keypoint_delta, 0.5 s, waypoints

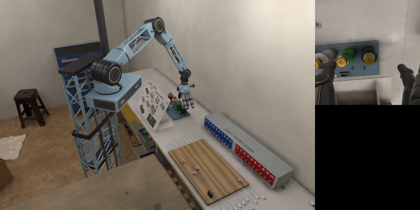R 203 1019 1670, 0 100 0, 31 0 -95, 152, tips 0 -91 176, 30 125 157, 0 89 178, -30 123 158. Base. Camera 1156, -1 53 85, 100 2 0

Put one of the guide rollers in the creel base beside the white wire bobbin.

R502484466507499471489500527t500517499i500499501m500481499r500501499 B500500500
